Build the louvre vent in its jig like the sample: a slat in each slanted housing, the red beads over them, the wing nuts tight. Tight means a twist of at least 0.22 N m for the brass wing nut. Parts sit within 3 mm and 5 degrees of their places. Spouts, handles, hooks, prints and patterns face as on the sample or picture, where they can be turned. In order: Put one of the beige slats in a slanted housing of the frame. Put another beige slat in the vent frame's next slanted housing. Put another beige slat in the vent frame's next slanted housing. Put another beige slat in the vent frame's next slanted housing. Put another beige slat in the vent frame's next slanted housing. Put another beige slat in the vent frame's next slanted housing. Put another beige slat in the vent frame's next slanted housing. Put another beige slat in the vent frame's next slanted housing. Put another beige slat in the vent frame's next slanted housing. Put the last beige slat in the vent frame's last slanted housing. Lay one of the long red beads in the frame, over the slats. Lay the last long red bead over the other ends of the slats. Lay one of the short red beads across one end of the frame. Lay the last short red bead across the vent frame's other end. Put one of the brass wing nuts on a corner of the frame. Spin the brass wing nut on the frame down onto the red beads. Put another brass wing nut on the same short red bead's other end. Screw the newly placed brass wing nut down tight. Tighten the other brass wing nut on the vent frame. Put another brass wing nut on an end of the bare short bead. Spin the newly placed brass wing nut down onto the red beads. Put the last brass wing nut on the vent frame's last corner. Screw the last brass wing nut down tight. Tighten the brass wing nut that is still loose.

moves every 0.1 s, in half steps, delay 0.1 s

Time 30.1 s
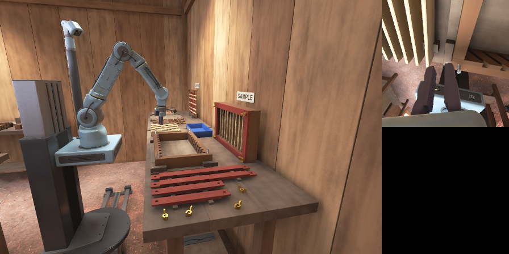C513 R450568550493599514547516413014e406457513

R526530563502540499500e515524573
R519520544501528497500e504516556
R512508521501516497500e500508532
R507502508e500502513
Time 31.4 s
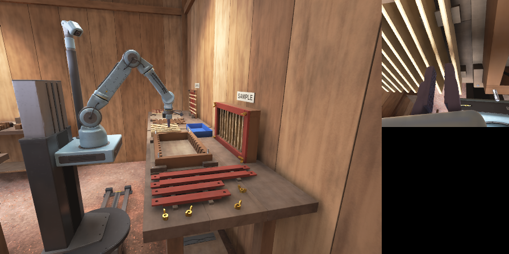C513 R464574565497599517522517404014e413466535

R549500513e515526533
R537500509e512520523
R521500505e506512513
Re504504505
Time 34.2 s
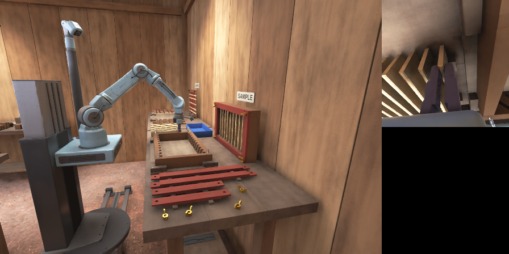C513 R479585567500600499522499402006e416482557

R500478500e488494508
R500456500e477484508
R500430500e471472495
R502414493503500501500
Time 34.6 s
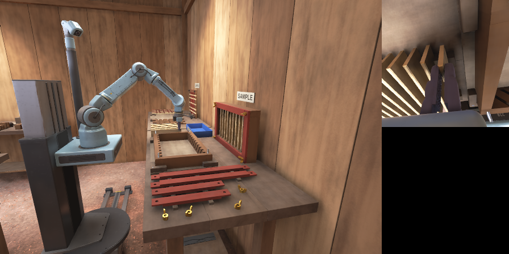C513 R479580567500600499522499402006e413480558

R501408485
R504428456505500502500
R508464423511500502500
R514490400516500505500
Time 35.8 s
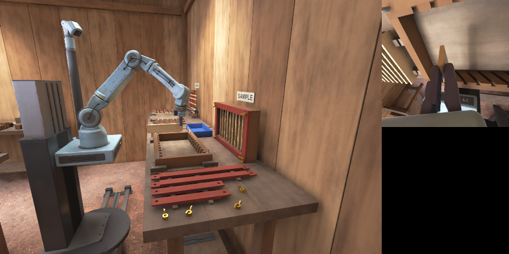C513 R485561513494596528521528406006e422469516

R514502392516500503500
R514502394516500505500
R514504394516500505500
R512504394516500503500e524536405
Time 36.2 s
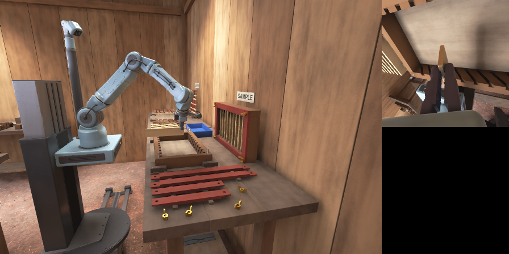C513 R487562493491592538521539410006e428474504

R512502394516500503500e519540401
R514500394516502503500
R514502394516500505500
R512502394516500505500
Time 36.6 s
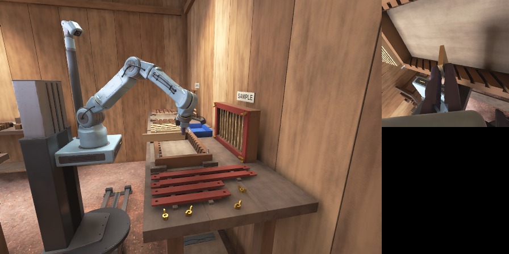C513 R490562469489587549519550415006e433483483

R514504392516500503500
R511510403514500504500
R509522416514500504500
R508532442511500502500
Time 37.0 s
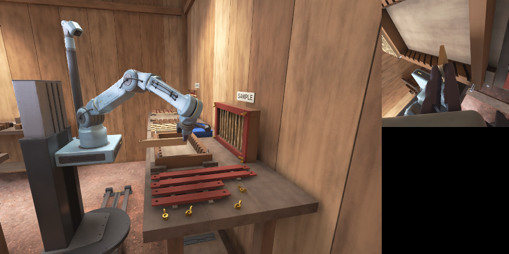C513 R493563446486580558517560422006e436500463

R502534476
R500524500
hold
hold
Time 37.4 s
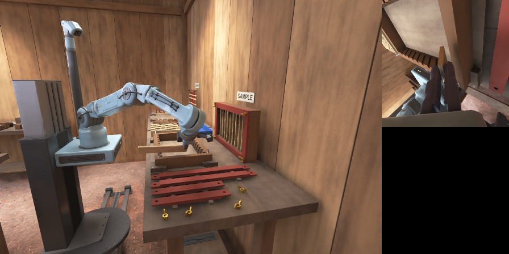C513 R493569439485576563516564425006e438512455

R500502500
hold
R501496502
R499482504
R505470515500500500500
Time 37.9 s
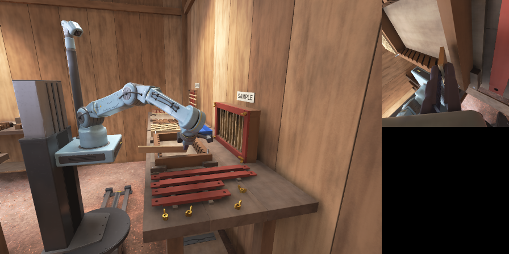C513 R493569439485577563516564425006e438512455

R517464532
R535474547502502499500
R550494559501504496500
R560508564501504496500
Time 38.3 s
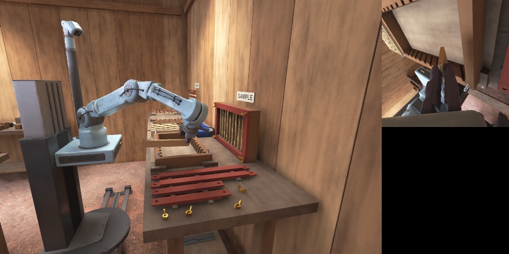C513 R499563447487576563516565425006e440509461

R562510563501504496500
R554508551501504496500
R536506536501502496500
R520502521
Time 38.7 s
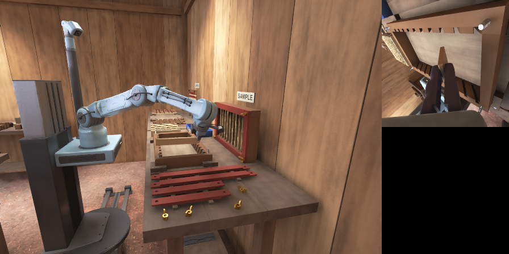C513 R510564458490577563516564425006e444515465

R509500508
hold
R500500500
hold
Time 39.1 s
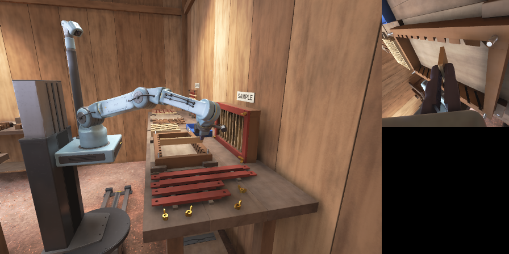C513 R513565461491577564517564425006e445517466

B500496500
B500484500
B500469500
B501459500
B501459500
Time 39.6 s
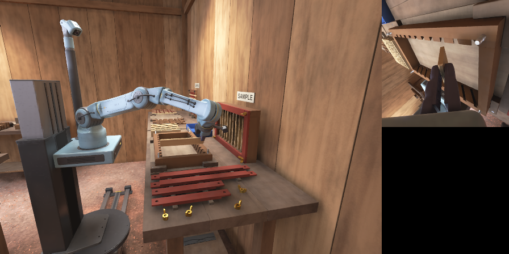C513 R514565455492577563517564425006e447517460

B500469500
B500484500
hold
hold
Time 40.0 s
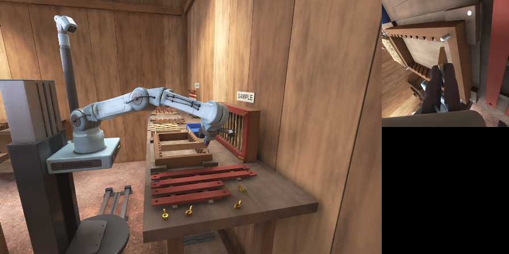C513 R517565441492577564517564425006e450517447

hold
hold
hold
R499508504
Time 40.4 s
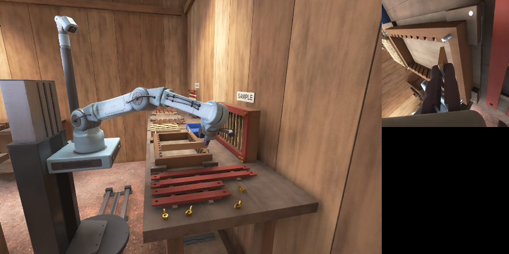C513 R517565442491577564517564425006e450517447

R496518508
R496524512
R494526513499502498500
R496524512
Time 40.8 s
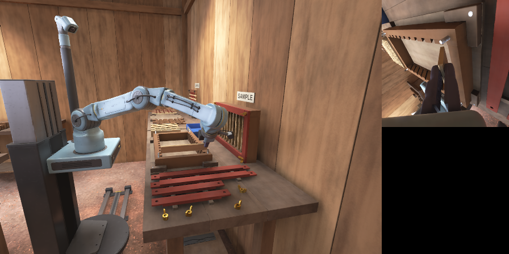C513 R517568443491577564517564425006e450515449

R496518512500500500500
R498514511
R496514514
R495520516
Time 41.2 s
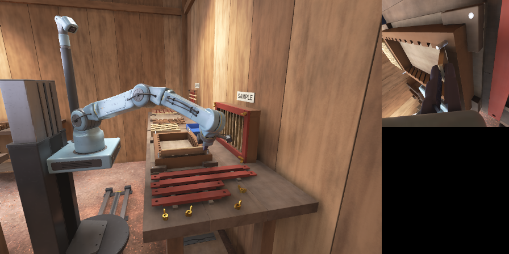C513 R516573446492577564517564425006e450513451

R496524518
R495520516
R496516514
R499510509
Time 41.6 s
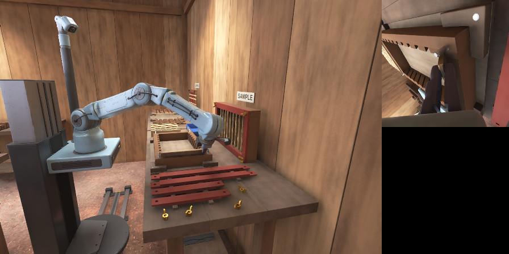C513 R515577450492577564517564425006e450512453

hold
hold
hold
R500500500500500500510
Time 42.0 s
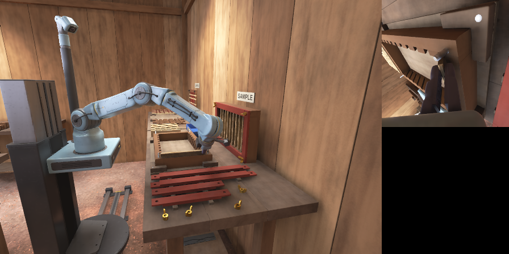C513 R515578451492577564517564425006e451512454

R500500500500500500508
hold
hold
R500496494
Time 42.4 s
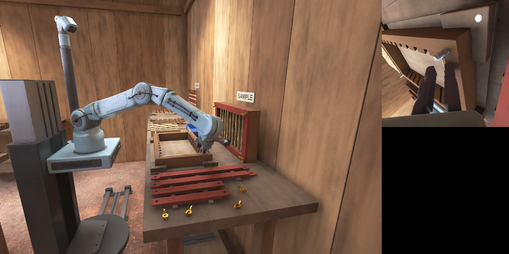C513 R515578451492577564517564425014e451512454

R501486485
R504468469
R506448456
R497444472497500499500
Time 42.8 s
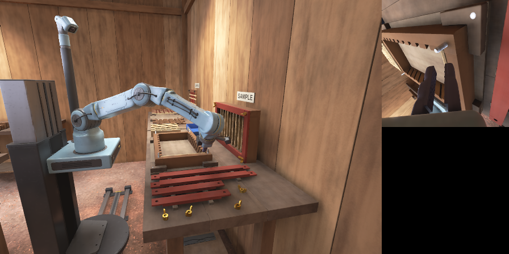C513 R515573446492577564517564425014e450512452

R480460515494500500500
R467474552492500501500
R461488572491500499500
R455498585489500498500
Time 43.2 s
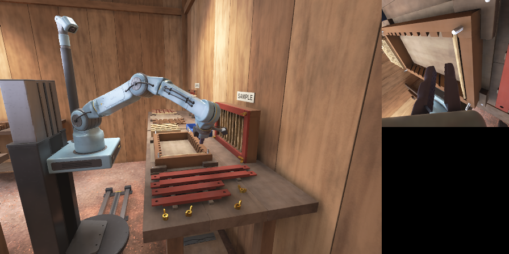C513 R511565451493580560517560422014e447502455

R454502594489498499500
R453502597489498499500
R453504598487500500500
R452504599487500500500
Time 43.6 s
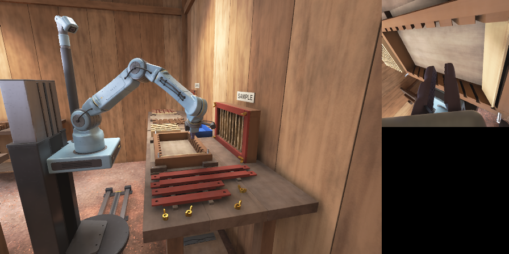C513 R501566471493584553519553418014e441485473

R453504597489500499500
R453504597489500499500e460456562
R453502598489498499500
R453502598489498499500
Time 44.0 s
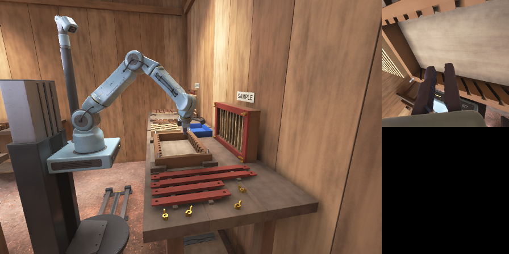C513 R490567493494589546519546413014e432474489

R452504599489498499500
R453504598489500498500
R455504596489500498500
R453502598489500499500
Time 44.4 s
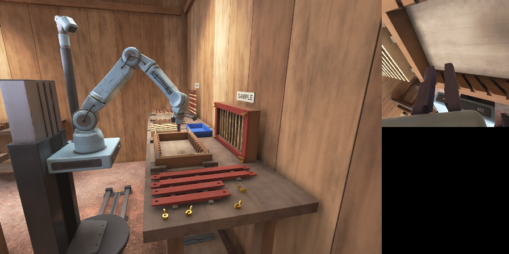C513 R480568515495592538520538410014e423467503

R453504598487498500500
R453504598487498500500
R453504598489500499500
R453502597489500498500
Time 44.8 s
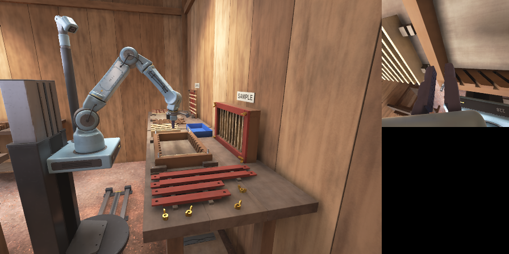C513 R470569537495595529521530407014e414464516

R453504598489498498500
R455508596489498499500
R456514593489500499500
R460520586491500499500
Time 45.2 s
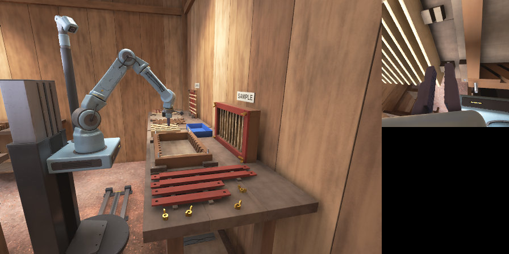C513 R460570558496598521522522405014e405465530

R470522561493500498500
R481518538e483516536
R489510518e489512523
hold
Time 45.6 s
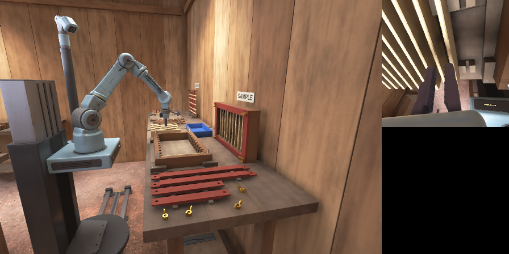C513 R454574570497599517522517404014e399469541

R502500499
hold
R500500500
hold
R499504498496500499500
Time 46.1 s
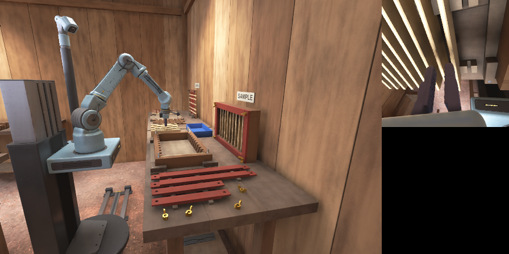C513 R454574570496598517522517404014e398469542

R502512493489500498500e486514528
R503520490482498496500e478526548
R502528489479498495500e475538557
R502536489480500496500e478544558
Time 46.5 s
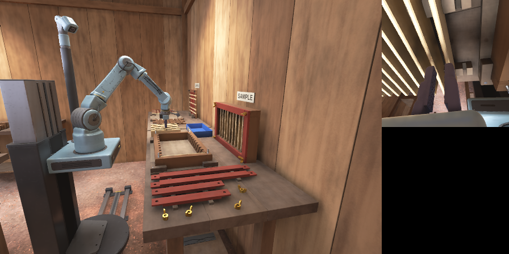C513 R454577569498600507523507403014e396472547

R502538493e487542549
R501534497496500499500e495532534
R499526503
R498518505
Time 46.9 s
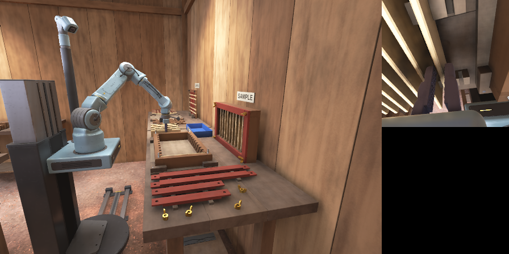C513 R455585567500600500523500403014e393481557

R499508503
hold
hold
R500500500500500500486
hold
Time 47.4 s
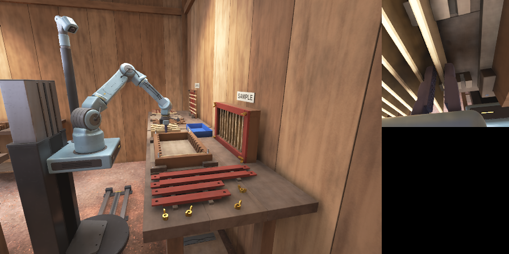C513 R454587568500600500523500403014e393482559

hold
hold
R500494500
R500482500
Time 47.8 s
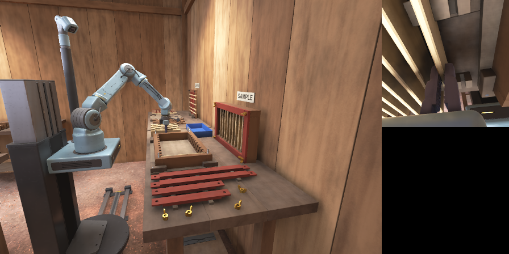C513 R454587568500600500523500403006e393482559

R500464500
R500438500
R501418497
R502410489502500499500
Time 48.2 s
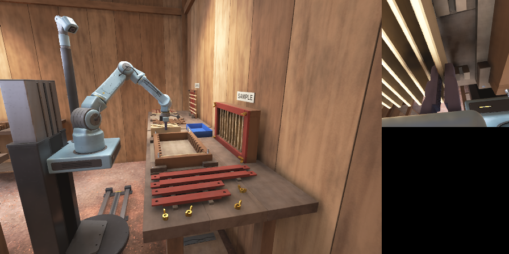C513 R454579568500600500523500403006e390478556

R509422471504500501500
R519454438510500503500
R529482412514500504500
R531498400516502505500
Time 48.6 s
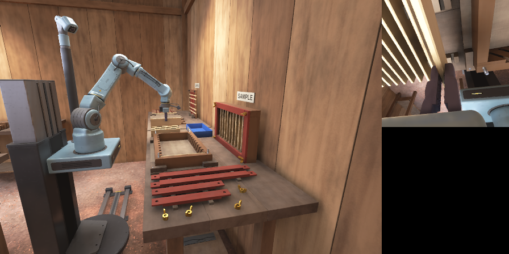C513 R457563561499600503523503403006e389469547

R529502401516500505500
R529502401516500503500
R531502399516500503500
R529502401516500505500
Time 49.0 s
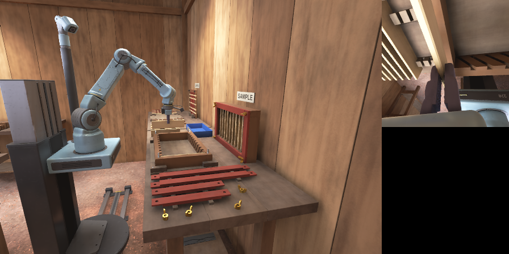C513 R463563539497599516522516404006e399464532

R532502402516500505500
R532502402516500503500
R531502400516502503500
R531502400516502503500
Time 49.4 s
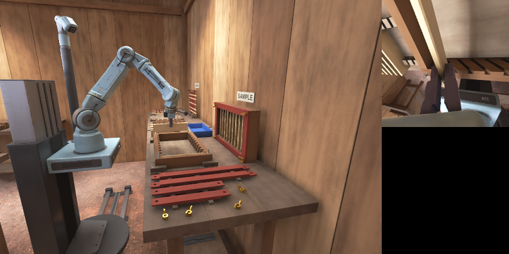C513 R470564517493596528522529407006e411464519

R531502400516500505500
R531502400516500505500
R531502399516500503500
R531502399516500503500
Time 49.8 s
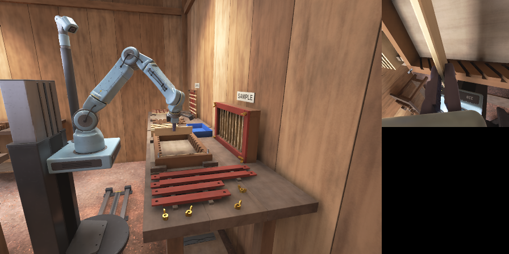C513 R477564495491591540520541411006e423468504

R531502400516500503500
R532502402516500503500
R531502400516500503500
R531502400516500505500
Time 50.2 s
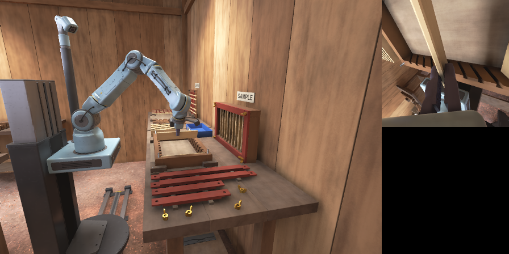C513 R484564470488585552519553417006e436478482

R529506405516500503500
R526518415514500504500
R521528438511500502500
R512530473
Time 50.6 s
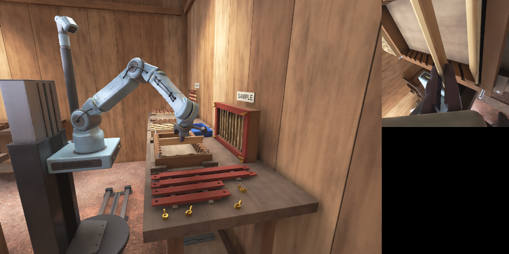C513 R490566452486579560517562423006e441487467

R501526497502500499500
hold
hold
hold
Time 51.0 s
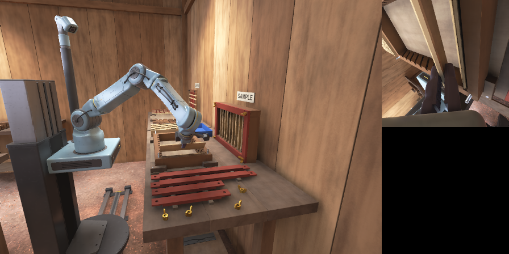C513 R491571449486577562517564425006e444492463

R500500500
R501504502
R499510509
R496516514
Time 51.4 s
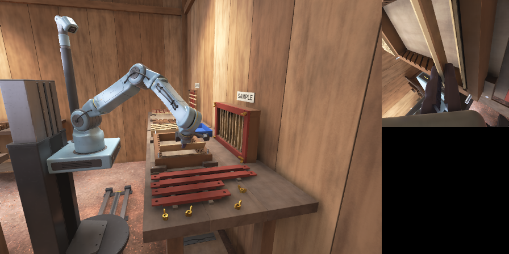C513 R491571449486577562517564425006e444492463

R497518516
R496522518
R495528523
R495532527
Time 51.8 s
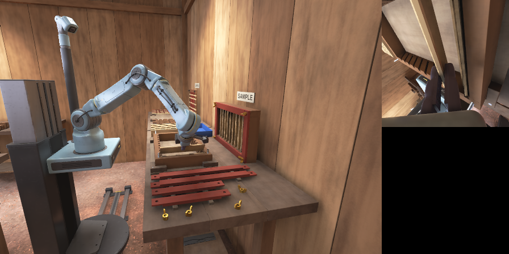C513 R490576453486577562517564425006e445493466

R493536528
R493534528
R496528525
R497520516
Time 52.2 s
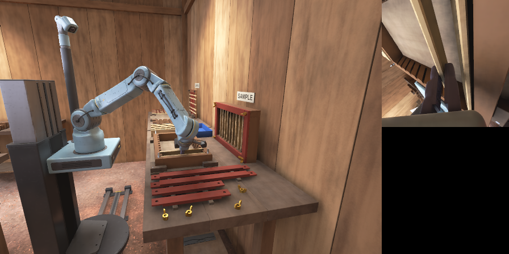C513 R489583459486577562517564425006e447495469

R498510507
R499502503
hold
hold
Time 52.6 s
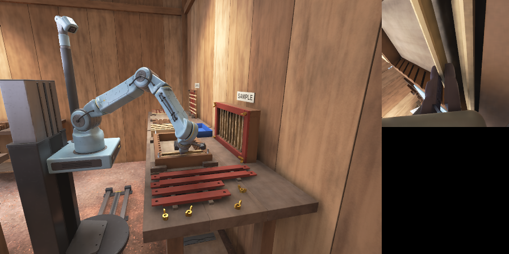C513 R488586461485577562517564425006e447495471

R500500500500500500510
R500500500500500500508
hold
hold
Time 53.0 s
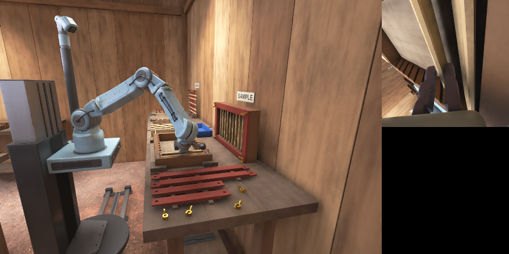C513 R488586461485577562517564425014e447495471

R501496496
R504488486
R506472475
R509450459
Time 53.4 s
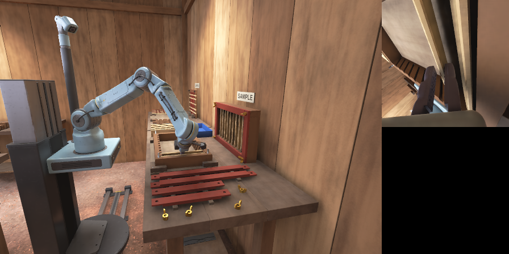C513 R489583458485577562517564425014e447495469

R507440470497500499500
R491448518493500498500
R477466569489500498500
R469484595489500498500
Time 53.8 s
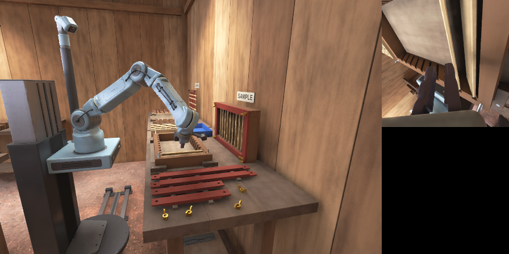C513 R488572461487580559518560422014e442486474

R467494602489500498500
R468498604487500498500
R468498604487500498500
R467498602489500498500
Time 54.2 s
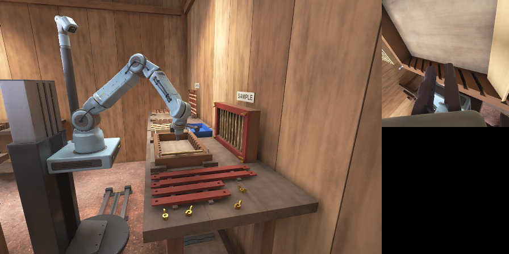C513 R481571481488585552519553417014e436478489

R468498604489500498500
R468498604489500498500
R467498602489500498500
R467498602489500498500
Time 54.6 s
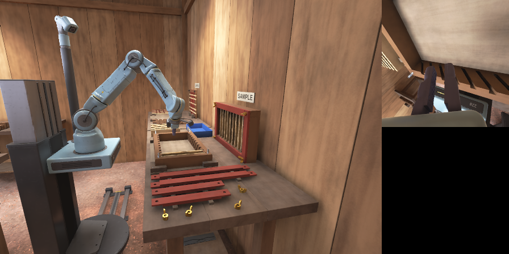C513 R475571504490589544520546413014e427471506

R469498606489500498500
R469498606487500498500
R467498602487500498500
R468496604488498496500
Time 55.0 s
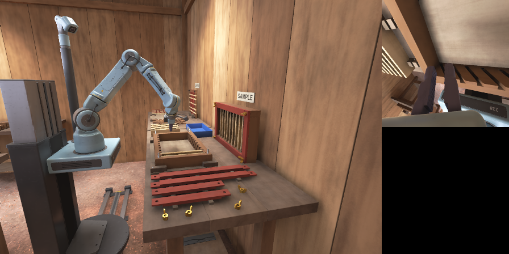C513 R468571527491593535521537409014e415467521

R469498601488498496500
R469498601489500498500
R468500604489500498500
R469500606489500498500
